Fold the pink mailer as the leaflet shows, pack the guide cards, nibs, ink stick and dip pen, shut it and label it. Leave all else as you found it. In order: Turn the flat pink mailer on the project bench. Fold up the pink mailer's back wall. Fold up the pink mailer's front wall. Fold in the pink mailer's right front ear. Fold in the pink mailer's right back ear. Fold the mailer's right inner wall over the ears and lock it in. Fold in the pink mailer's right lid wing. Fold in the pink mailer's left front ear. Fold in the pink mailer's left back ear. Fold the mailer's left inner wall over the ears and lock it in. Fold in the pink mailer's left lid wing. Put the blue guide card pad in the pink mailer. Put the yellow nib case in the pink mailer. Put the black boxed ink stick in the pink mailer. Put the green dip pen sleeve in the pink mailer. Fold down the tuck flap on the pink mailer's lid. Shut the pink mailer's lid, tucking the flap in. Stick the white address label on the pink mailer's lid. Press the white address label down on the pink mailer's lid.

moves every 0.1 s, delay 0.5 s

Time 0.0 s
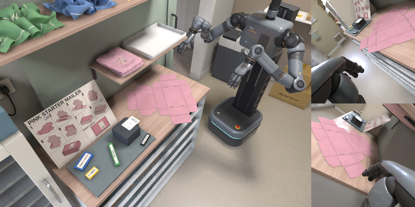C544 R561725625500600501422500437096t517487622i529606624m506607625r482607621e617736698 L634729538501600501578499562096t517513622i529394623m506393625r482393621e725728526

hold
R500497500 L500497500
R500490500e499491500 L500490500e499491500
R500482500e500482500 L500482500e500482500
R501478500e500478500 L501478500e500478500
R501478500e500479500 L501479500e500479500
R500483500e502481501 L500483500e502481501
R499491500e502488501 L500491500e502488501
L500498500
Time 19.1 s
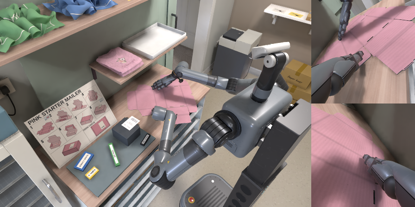C544 R524765558505600500401505513030t557604574i533644596m506655598r478645596e621717512 L507766478500600495504495400028t558397574i533358598m506347601r478355597e509720367

R528504501m500493509r500499501 L481501512497510500500i500500501m500501502
R529504500m500492509 L484502513498510500500m500501501r500500501
R530504498m500493508r500500499 L486502514498510500500m500501501
R531505496m500493508 L488502514498510500500m500502502
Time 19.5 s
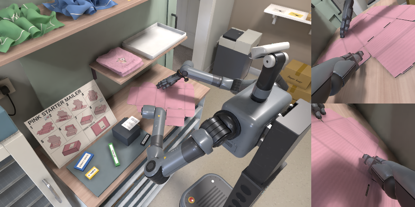C544 R533765560505600500401505513030t558603574i533643595m506656597r478645597e629720512 L497767480499600495487495401029t558397574i533357596m506346600r478356597e503715370

R532505495r500501498 L489502515498510500500m500502502
R532505494m500493508r500501498 L491503516498510500500i500500499m500501500
R532505492m500492509r500501497 L493503516497510500500
R532505490r500501497 L495503516497509501500i500500499
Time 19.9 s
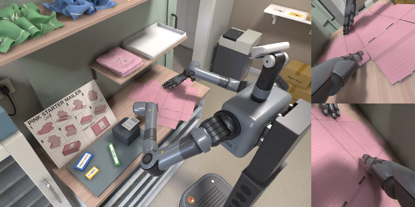C544 R544765560504600501401504512029t558603574i533643597m506655598r478643599e640723512 L490766486498600495472495404029t558397574i533357596m506346601r478355597e499712378

R532505489m500491510r500502496 L497503517497510501500m500499498
R532505487r500503494 L499503517497510501500i500500501m500499498
R528505488m500491511r500504493 L501503515497509501500m500499497
R517504493m500490511r500504493 L501503509m500499497
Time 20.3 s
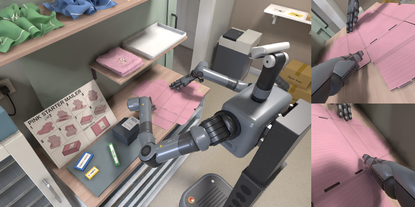C544 R556765558504600501401504512029t558603574i533643597m506655599r478643599e652725509 L486766491498600496458496409027t558397574i533357597m506349604r478356598e497711387

Rm500489512r500500501 Lm500499496
Rm500488512r500498504 L501504500i500500499m500498495
Rm500489511 Li500500499m500498495
R502503505499498497500 Li500499499m500498495r500502502
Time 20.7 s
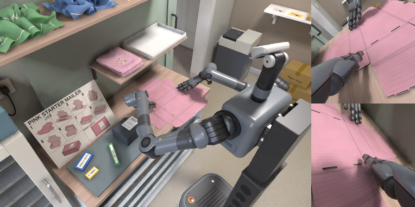C544 R570765553504600501401504513029t558603574i533643597m506655599r478644597e665727504 L484766499497600496444495418028t558397574i533357596m506348603r478356598e497710398

R500496518499495497500 L503502499499497500500i500500501m500500498
R498494529499492497500m500490510 L504502498499495500500i500501501m500500499r500500499
R496500532499492497500 L504503496498495501500m500501504r500498497
R494507522499494498500m500494505 L504503496498495500500m500497499
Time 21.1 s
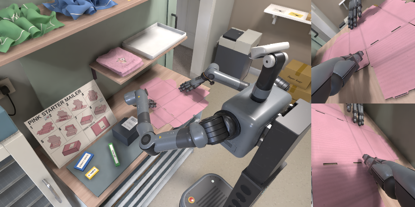C544 R572765552504600501401504513029t558603574i533643597m506654600r478645596e668727503 L484766500497600496442495419028t558397574i533357596m506347599r478356598e497709401

R493508504m500496504 L504503496498495500500m500499501r500498497
R495508490500502497500m500497503 Li500499498m500502503r500499496
R500508483499506496500m500499501 L496503501498502500500m500503505r500499496
R504507477498507496500m500499501 L492504503499507500500i500499497m500502502
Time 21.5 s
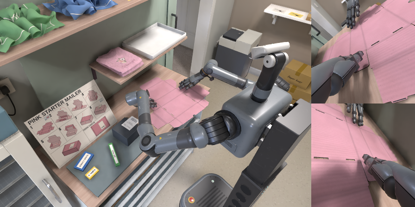C544 R571763559505600501400505503025t558603574i533643597m506648607r478644597e665724507 L486766500497600496446495416028t558397574i533358597m506346597r478357599e497710400

R507506476499507496500m500499501 L491504504499509501500i500499497m500503504r500500501
R507504480499506497500m500497504 L493503504498507501500i500499497r500499501
R505503489m500496504 L496502503i500499497m500504505r500500502
R503503496m500496505 L499503501498501501500i500499496
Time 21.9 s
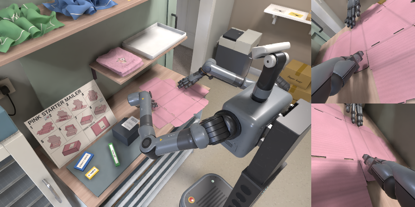C544 R570763561503600502400503502025t558603574i533643597m506648607r478644597e662723510 L487766499497600495450494414029t558397574i533358598m506345598r478356597e497711397

R502503499499499497500 L499503501m500504505
hold
Rm500496505 Li500500501
R501501500m500495506 Li500499501m500505505
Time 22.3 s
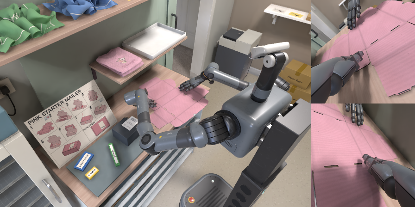C544 R572764552504600500401504513028t558603574i533643597m506653601r478644597e668726504 L484766501497600496441495420029t558397574i533358597m506345599r478355596e497710402

R501496500 Li500501502m500505505
R499494506499498498500m500494506 Lm500505505
R495496520500494499500m500493506 L499503499i500501501
R493499533500490499500 Lm500505505
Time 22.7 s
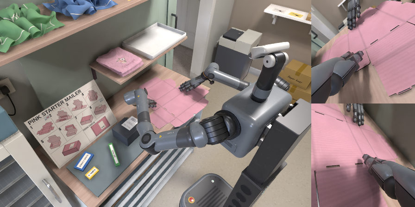C544 R572764552505600500401505513029t558603574i533643597m506654601r478644597e668726503 L484766501496600496440495420029t558397574i533357594m506345600r478355597e497709402

R492501538500489499500m500499500 Lm500505506
R494503531500492499500
R496508515500496500500m500502498 L499501499m500506506
R497509500500499500500m500505495 L499500499m500506506
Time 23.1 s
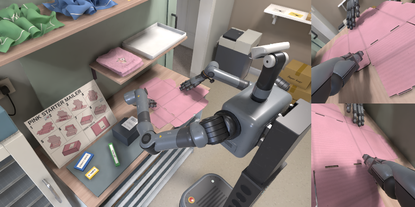C544 R572762554506600500401506511026t558603574i533643597m506649606r478644597e668725505 L484766501496600497440495420028t558397574i533358596m506346600r478355597e497709402

R496506490m500505496
R496504483500502499500m500503497
R503502478500506499500 Lm500503504
R509501474500509499500m500499501
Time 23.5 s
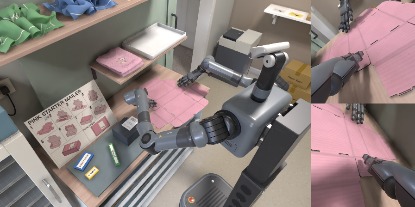C544 R569763567507600500400507497025t558603574i533643597m506647606r478644597e658720513 L484766501497600497440495420028t558397574i533357596m506346601r478355597e497709402

R512500473500510499500i500501498m500498502 Lm500504505
R510500476500508499500m500498503 Lm500504504
R505501486499504500500i500499500
R501501496499501500500i500499501m500497503 Lm500503503
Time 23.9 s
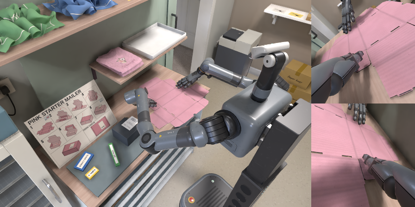C544 R568765564506600500400506498029t558603574i533643597m506654600r478644597e659721512 L485766501496600496440494420027t558397574i533357596m506349602r478355597e497709402

Rm500498502
Rm500498503 Lm500502503
R500499500m500497503 L499498499
R500495500m500497504 L499490500
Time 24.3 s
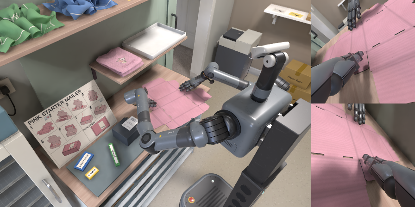C544 R573765552506600500401506512029t558603574i533643595m506655599r478644597e668725505 L484766501496600496440494420027t558397574i533357596m506348603r478355597e497709402

R500491501m500499501 L506487495499501500500m500502502
R500490503m500499501 L523492482501505498500m500499498
R501492506501499502500m500500499 L538500471503508497500m500498497
R503498513501497506500m500501499 L542503467503509496500m500497497e501505463
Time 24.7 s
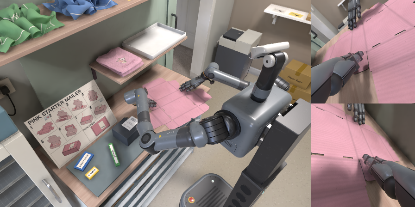C544 R573765552506600499401506513029t558603574i533642596m506654600r478644597e668725504 L484766501496600496440494420028t558397574i533357596m506348602r478355597e497709402

R503504518500496509500 L542503468503509495500m500498498
R503506521500495509500 L542503469503509496500
R503506521500495509500 L542504469503509496500
R503506521501496509500 L542504468503509495500
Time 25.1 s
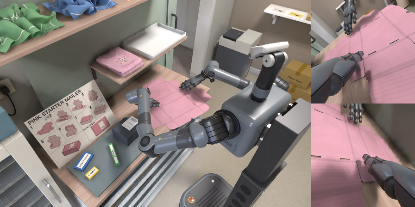C544 R573761553506600499401506512027t558603574i533642597m506652603r478644597e668725505 L491762496498600497436496423027t558397574i533357596m506349604r478355597e496709398

R503506520501496509500 L542503469503509495500
R504505521500496509500 L543503469503509496500
R504506520500495509500 L540506470502509496500
R503507520501495508500 L534510474502508496500
